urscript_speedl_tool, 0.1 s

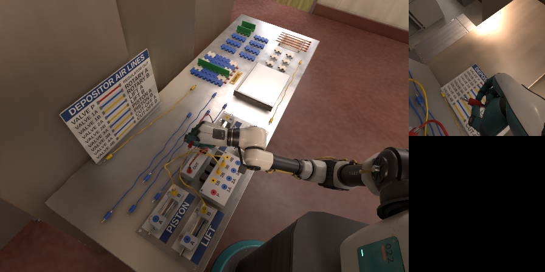R -6 657 442, -69 68 25, -72 -68 -12, 2, tips 18 34 106, 18 58 108, 7 45 63, -10 42 57, -22 42 51. Base. Camera 1688, 6 81 58, 100 -7 0

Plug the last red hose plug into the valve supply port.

speedl(in_tool([0.002, -0.001, -0.007, 0.00, 0.00, 0.00]), a=5)
rq_move(255)
set_thumb([0.000, 0.000, 0.000])
set_index([0.000, 0.000, 0.000])
set_middle([0.000, 0.000, 0.000])
set_ring([0.000, 0.000, 0.000])
set_little([0.000, 0.000, 0.000])
set_base([0.000, 0.000, 0.00])
